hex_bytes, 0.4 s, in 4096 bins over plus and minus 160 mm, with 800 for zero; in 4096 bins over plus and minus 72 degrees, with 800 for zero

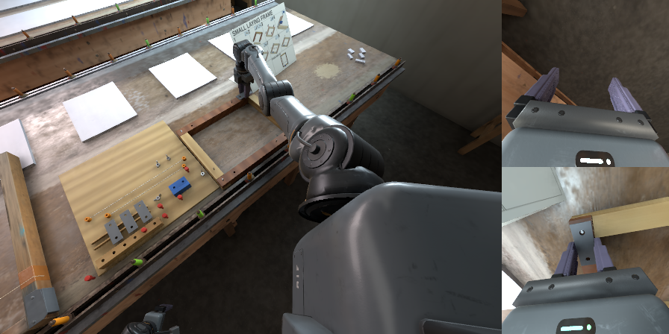R -33 649 810, 0 100 0, 65 0 -76, 33. L -316 870 -157, 0 100 0, -12 0 -99, 94. Base. Head -83 60. Camera 1488, 0 87 50, 100 0 0

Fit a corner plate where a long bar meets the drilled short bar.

8028018508008008007D1800800800800800800000800800800800800
